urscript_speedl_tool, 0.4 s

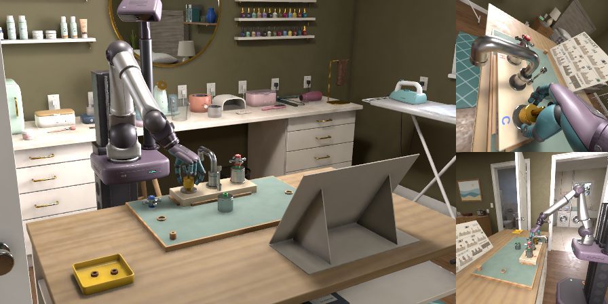R -135 584 1638, -1 100 0, 99 1 -15, 46, tips 15 16 124, 24 77 125, 6 78 125, -10 41 66, -21 39 59. Base. Camera 674, 0 28 96, 100 -1 0

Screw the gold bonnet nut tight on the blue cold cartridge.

speedl(in_tool([-0.002, -0.001, 0.002, -0.01, 0.01, -2.05]), a=5)
rq_move(132)
set_thumb([0.000, 0.000, 0.000])
set_index([0.000, 0.000, 0.000])
set_middle([0.000, 0.000, 0.000])
set_ring([0.000, 0.000, 0.000])
set_little([0.000, 0.000, 0.000])
set_base([0.000, 0.000, 0.000])
